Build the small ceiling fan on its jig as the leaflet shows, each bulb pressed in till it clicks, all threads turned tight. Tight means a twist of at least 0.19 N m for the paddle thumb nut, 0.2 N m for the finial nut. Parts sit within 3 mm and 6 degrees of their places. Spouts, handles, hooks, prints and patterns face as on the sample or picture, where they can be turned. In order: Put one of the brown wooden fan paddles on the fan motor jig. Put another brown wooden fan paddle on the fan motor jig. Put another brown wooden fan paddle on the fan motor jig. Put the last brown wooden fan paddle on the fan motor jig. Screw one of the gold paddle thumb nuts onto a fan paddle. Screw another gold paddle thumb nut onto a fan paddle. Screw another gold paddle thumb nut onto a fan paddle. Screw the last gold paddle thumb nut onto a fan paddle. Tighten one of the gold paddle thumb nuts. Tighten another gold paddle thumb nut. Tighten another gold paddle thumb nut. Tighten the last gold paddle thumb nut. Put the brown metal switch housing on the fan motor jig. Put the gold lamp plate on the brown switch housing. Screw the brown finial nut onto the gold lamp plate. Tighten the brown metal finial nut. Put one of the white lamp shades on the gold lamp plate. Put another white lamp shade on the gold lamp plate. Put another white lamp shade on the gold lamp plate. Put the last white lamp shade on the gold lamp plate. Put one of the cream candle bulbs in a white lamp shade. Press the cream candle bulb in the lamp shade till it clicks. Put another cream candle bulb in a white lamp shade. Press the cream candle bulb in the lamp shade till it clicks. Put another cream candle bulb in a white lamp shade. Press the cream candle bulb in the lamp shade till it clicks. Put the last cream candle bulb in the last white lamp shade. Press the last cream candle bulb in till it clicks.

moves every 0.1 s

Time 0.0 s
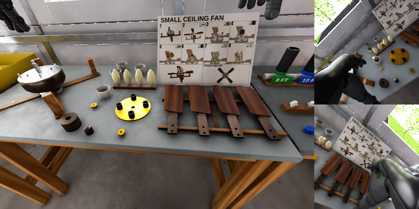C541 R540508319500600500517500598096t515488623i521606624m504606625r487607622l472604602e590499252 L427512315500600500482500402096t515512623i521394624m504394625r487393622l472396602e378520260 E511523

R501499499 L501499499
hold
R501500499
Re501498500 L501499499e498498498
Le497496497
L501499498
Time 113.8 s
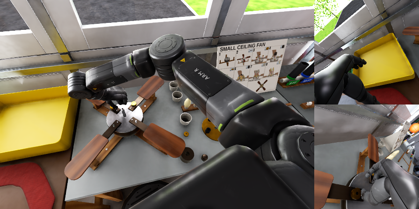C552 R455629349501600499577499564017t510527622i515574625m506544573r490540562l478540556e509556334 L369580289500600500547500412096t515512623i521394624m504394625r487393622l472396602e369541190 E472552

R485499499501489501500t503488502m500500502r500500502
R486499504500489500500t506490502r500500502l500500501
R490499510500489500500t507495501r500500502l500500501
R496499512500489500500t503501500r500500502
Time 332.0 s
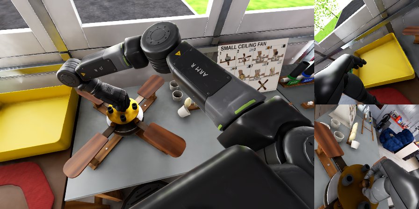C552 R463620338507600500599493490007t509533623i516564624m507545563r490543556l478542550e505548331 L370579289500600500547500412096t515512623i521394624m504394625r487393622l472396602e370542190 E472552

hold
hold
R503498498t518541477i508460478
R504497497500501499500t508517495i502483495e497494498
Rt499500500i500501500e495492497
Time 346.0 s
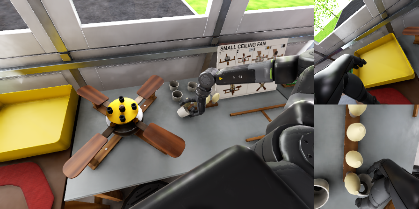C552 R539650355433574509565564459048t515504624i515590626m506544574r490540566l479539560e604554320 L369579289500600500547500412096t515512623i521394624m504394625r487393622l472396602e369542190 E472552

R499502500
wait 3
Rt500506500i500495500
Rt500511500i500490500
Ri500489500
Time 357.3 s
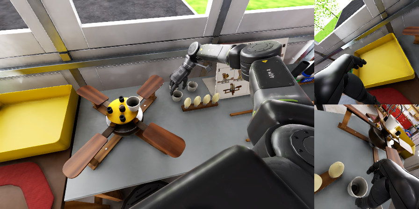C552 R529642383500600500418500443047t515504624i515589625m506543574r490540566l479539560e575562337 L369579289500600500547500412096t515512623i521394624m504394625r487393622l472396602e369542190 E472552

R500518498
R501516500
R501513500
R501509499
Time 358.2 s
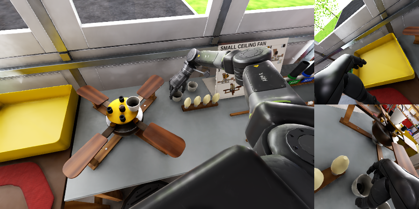C552 R528649382500600500418500443047t515504624i515589625m506543574r490540566l479539560e572566337 L369579289500600500547500412096t515512623i521394624m504394625r487393622l472396602e369542190 E472552

Rt499511500i500489500
Rt500503500i501497500r500500499
Rt501508500i501493500m500500498r500500498l500501498
Rt501500500i500498500m500501500r500500499l500501500
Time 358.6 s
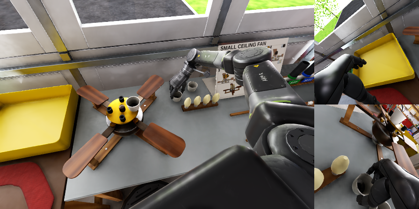C552 R528649382500600500418500443035t515512625i515581625m506543573r490540565l479539559e572566337 L369579289500600500547500412096t515512623i521394624m504394625r487393622l472396602e369542190 E472552

Rt500506500i500491500m500500499r500500499l500500499
Rt500511499i501487499m500500497r500500497l500500498
Rt500514498i501486498l501500497
R501492500t500517498i501485498m500500497r500500497
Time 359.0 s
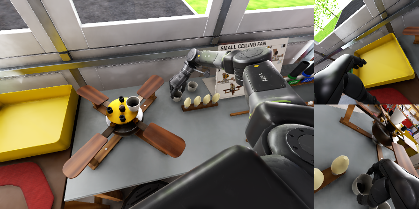C552 R529649382500600500418500443034t515512624i515578626m506544570r490540562l479540556e572566337 L369579289500600500547500412096t515512623i521394624m504394625r487393622l472396602e369542190 E472552

R501480500m500500497r500500497l501501498
R499464499m500500497l500501498e513476498
R497449497t501516498m500500497r500500497l500500498e516469498
R488441493m500500497r500501497l500500498
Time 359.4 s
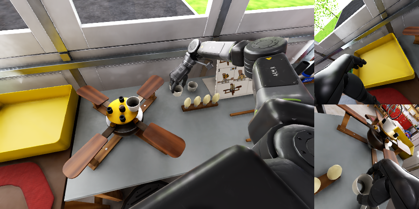C552 R528635382500600500418500443033t515513624i515578626m506544567r490540559l479540554e577559337 L369579289500600500547500412096t515512623i521394624m504394625r487393622l472396602e369542190 E472552

R477442488
R464448482t501513499i502486498m500500497r500501498l500501498
R454456478500499500500i502487498m500501498r500501498
R448465475t500512499m500501498
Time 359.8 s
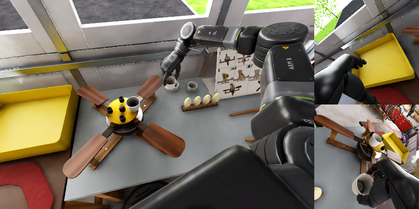C552 R513616375500600501418500442034t515512625i515578626m506544564r490541557l478541552e579549336 L369580289500600500547500412096t515512623i521394624m504394625r487393622l472396602e369542190 E472552

R444471473499498500500i501488498m500501499r500501499l500501499
R443474472t500515498i501486498r499502499e475483508
R442476472t501516498i501485498e472484508
R443477472500499500500
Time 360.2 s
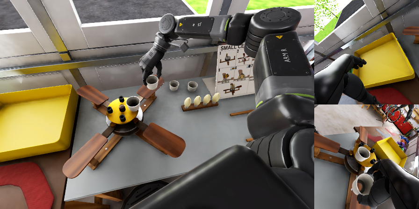C552 R491606365501600500419500441034t515513624i515578625m506545563r490543556l478542551e571542339 L369579289500600500547500412096t515512623i521394624m504394625r487393622l472396602e369542190 E472552

R443477472
R443479472500498501500
R443481472t500514499i501485498
R450491475
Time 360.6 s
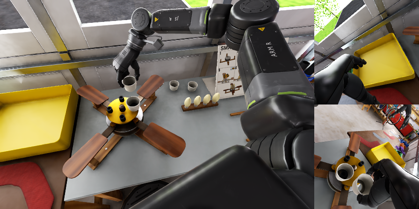C552 R468598354500600500421500439034t515513625i515578625m506545563r490543556l478542551e557538341 L369579289500600500547500412096t515512623i521394624m504394625r487393622l472396602e369542190 E472552

R460504480
R475516487t501513498i502487498
R489521494
R499517499i501488498
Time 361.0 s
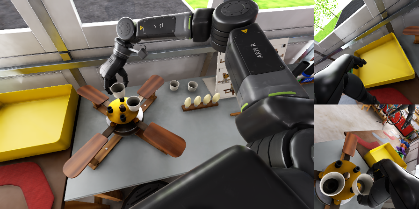C552 R459604350500600499420500439034t515512624i516578625m506545563r490543556l478542551e548540342 L369579289500600500547500412096t515512623i521394624m504394625r487393622l472396602e370542190 E472552

Rt501515498i501486498
Rt501516499i501485498
R502499499
hold
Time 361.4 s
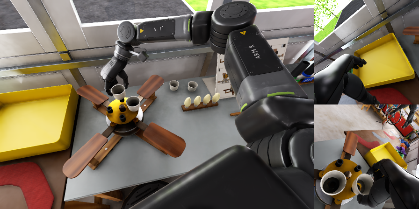C552 R459606349500600500420500439034t515513625i515578625m506545563r490543556l478542551e547541342 L369579289500600500547500412096t515512623i521394624m504394625r487393622l472396602e369542190 E472552

hold
R502501500501500501500
R503503501
R503503500
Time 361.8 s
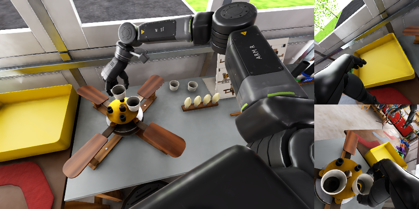C552 R459607350499600500420500439034t515513625i515578625m506545563r490543556l478542551e548541342 L369579289500600500547500412096t515512623i521394624m504394625r487393622l472396602e369542190 E472552

R502502500
R502502499t500514498i501485498
R501503499
R501503499
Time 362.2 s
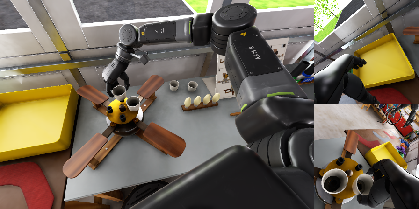C552 R459608350499600500420500439034t515513624i515578625m506545563r490543556l478542551e548542342 L369579289500600500547500412096t515512623i521394624m504394625r487393622l472396602e369542190 E472552

R501504500
R502505500
R502505500
R502504499
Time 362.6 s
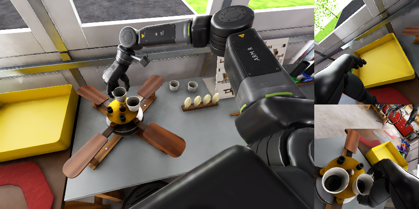C552 R460610350499600500421500439034t515513624i515578625m506545563r490543556l478542551e548543343 L369579289500600500547500412096t515512623i521394624m504394625r487393622l472396602e369542190 E472552

R501504499
R501505499
R501505500
R502504500
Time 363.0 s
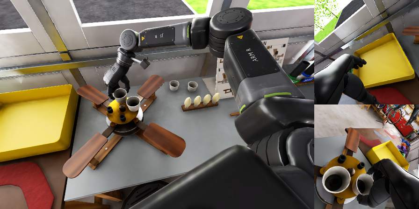C552 R460612350499600500420500439034t515513624i515578625m506545563r490543556l478542551e548544343 L369579289500600500547500412096t515512623i521394624m504394625r487393622l472396602e369542190 E472552

R501503500
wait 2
R502499499
hold
R502499500
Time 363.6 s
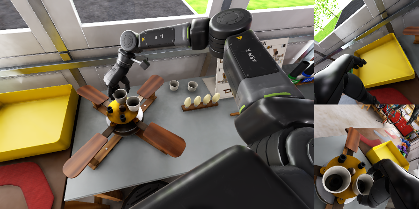C552 R460613350499600500420500439034t515513624i515578625m506545563r490543556l478542551e547545343 L369579289500600500547500412096t515512623i521394624m504394625r487393622l472396602e369542190 E472552

hold
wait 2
R501499499t501507499i501493499
Rt501500500i500499500
Rt500499500i500501500
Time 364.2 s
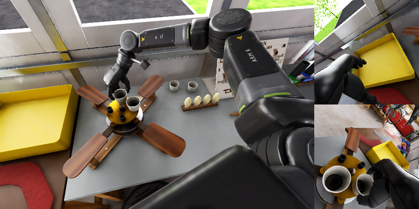C552 R459613350499600500420500439036t515511624i515579625m506545563r490543556l478542551e547545343 L369579289500600500547500412096t515512623i521394624m504394625r487393622l472396602e369542190 E472552

Rt500499500i500502500
Rt499498500i500502500
Rt500498500i500503500
Rt500493500i500509500m500499504r500498504l501498502
Rt500495500i500508500m500500506r500499503l500499503
Rt500496500m500500506r500498507l501498506
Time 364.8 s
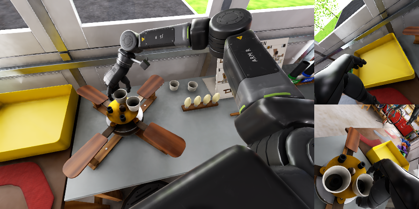C552 R459613350499600500420500439046t515505624i515588626m506544566r490542558l478541553e547545343 L369579289500600500547500412096t515512623i521394624m504394625r487393622l472396602e369542190 E472552

Rm500500506r500500504l500499504
Rm500499505r500500504
Rm500499504r500500502l500500502
Rr500500502
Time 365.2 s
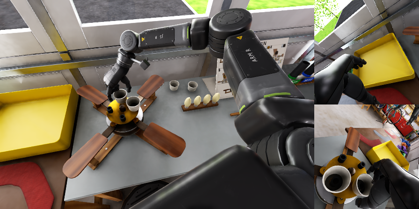C552 R459613350499600500420500439048t515504624i515589625m506543573r490541564l478540558e547545343 L369579289500600500547500412096t515512623i521394624m504394625r487393622l472396602e369542190 E472552

R502498500m500500501r500500502l501500502
hold
Rr500499501
R502491500
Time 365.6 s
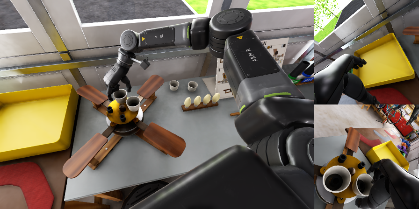C552 R460613350499600500420500439048t515504624i515589625m506543574r490541565l479540559e548544343 L369579289500600500547500412096t515512623i521394624m504394625r487393622l472396602e369542190 E472552

R504477502r500499501
R515471511500502500500
R532476524500507500500
R547488536500513500500
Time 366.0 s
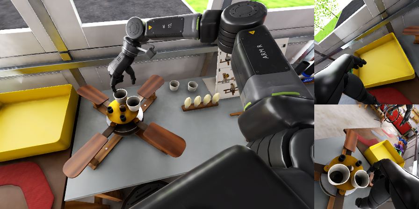C552 R467603356499600501417500444048t515504624i515589625m506544574r490540566l479540559e553541342 L369579289501600500547500412096t515512623i521394624m504394625r487393622l472396602e370542190 E472552

R555497543500517500500
R555505543500519500500
R554507544500521500500
R552508542500521500500
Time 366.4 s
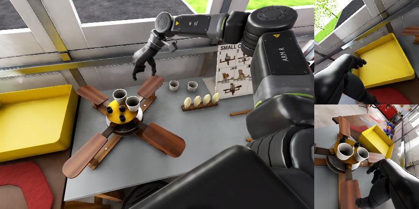C552 R488605373499600500405499468048t515504624i515589625m506544574r490540566l479540559e569542339 L369579289500600500547500412096t515512623i521394624m504394625r487393622l472396602e369542190 E472552

R554508543500521499500
R553509542500520499500
R553510542500520500500
R552514542500521500500e514506494
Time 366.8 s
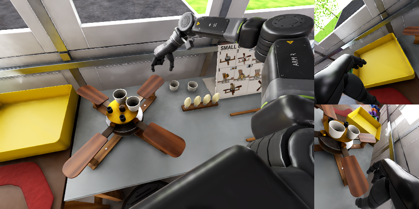C552 R508609390499600500400499495048t515504624i515589625m506544574r490540566l479540559e579545336 L369579289500600500547500412096t515512623i521394624m504394625r487393622l472396602e369542190 E472552

R551521541500521500500
R543532535500517500500
R535545527500512500500
R521550516500507499500
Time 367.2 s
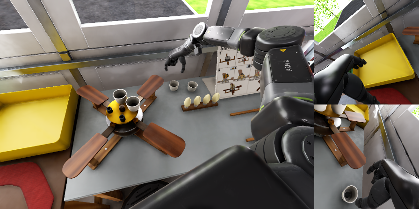C552 R524624403499600499401499516048t515504624i515589625m506544574r490540566l479540559e580551336 L369579289500600500547500412096t515512623i521394624m504394625r487393622l472396602e369542190 E472552

R510549508
R502541502
R500532499
R500520499
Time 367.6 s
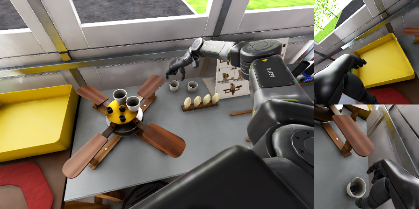C552 R526639404500600499402500518048t515504624i515589625m506544574r490540566l479540559e575561337 L369579289500600500547500412096t515512623i521394624m504394625r487393622l472396602e369542190 E472552

R500508499501500500500
R500501499
hold
hold
R500506499
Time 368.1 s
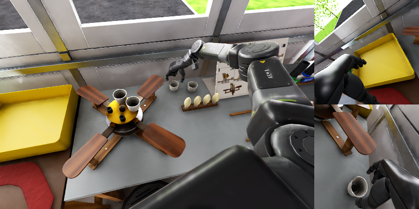C552 R526641405500600500402500518048t515504624i515589625m506544574r490540566l479540559e574562337 L369579289500600500547500412096t515512623i521394624m504394625r487393622l472396602e369542190 E472552

R500513499
R500517498
R500515499
R500512499
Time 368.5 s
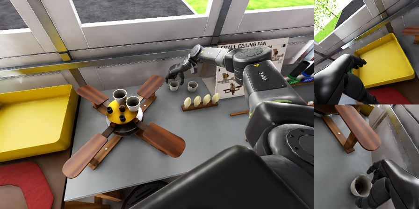C552 R526647404500600500402500518048t515504624i515589625m506544574r490540566l479540559e572566337 L369579289500600500547500412096t515512623i521394624m504394625r487393622l472396602e369542190 E472552

R500509499
hold
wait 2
Rt500503500i500497500
Rt500508500i500492500
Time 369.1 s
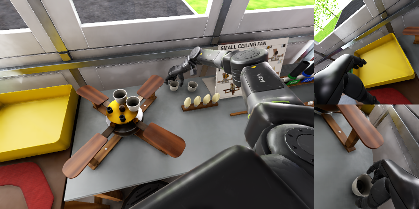C552 R526649404500600500402500518047t515504624i515589625m506544574r490540566l479540559e571568337 L369579289500600500547500412096t515512623i521394624m504394625r487393622l472396602e369542190 E472552

Rt500502500i500499500
Rt500507500i500494500m500500499r500500499
Rt500503500m500500501r501500500
Rt500504500r501500500
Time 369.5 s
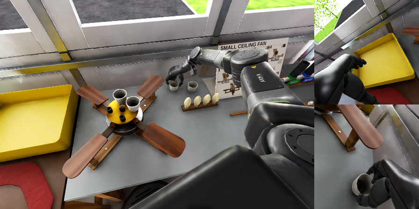C552 R526649404500600500402500518037t515511624i515582625m506544574r490540566l479540559e571568337 L369579289500600500547500412096t515512623i521394624m504394625r487393622l472396602e369542190 E472552

Rt500503500i500497500m500500501r500500501
Rt500503500
Rt501504500i501495500m500500499r499500499
Rt501509499i501489499m500500497r500500497l500500498
R500497500t501514499i501485498
R500486500m500500497r500500497l501500497
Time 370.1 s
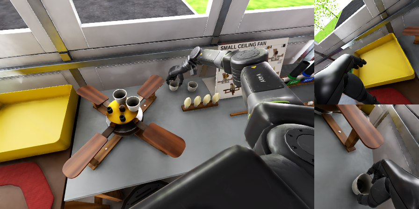C552 R526649404500600500402500518033t515513624i515579625m506544572r490540564l479540558e571568337 L369579289500600500547500412096t515512623i521394624m504394625r487393622l472396602e369542190 E472552

R500472499t500516498i501485498m500500497r500500497
R499454497m500500497r500500497l501501498
R496443492t500515498m500500497r500500497l500500498
R488439482500497500500t501513498i502486498m500500497r500500497l500500498
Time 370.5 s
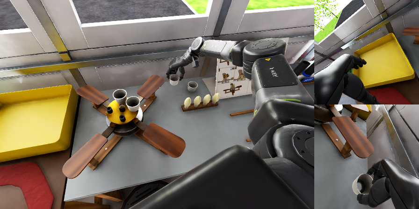C552 R525634403500600500402500518033t515514624i515579625m506544569r490540561l479540555e578558336 L369579289500600500547500412096t515512623i521394624m504394625r487393622l472396602e369542190 E472552

R479444471500494500500t501512498i502487498m500500497l500500498
R470453461500492500500t501511499i502488499m500500497r500501497l500501498e517469492 Le500500499
R465461454500491500500i501488499m500500497l500501498e512474493
R463470450499490500500t501513499e507480495
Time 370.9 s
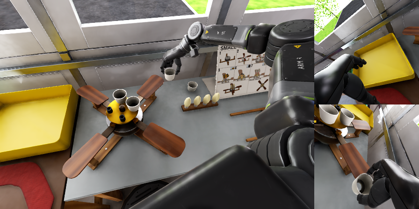C552 R514615390500600501400500509033t515513624i516578626m506544565r490541558l479541552e585545333 L369579289500600500547500412096t515512623i521394624m504394625r487393622l472396602e369542190 E472552

R461474448499489500500t501515499i501486498m500501498r499501499l500501499e502483497
R461476448499489500500t501513499i501487498
R460477447500489501500t501511499i501488498m500501499r500501499
R460477448500489501500t501510499i501490499r500502499
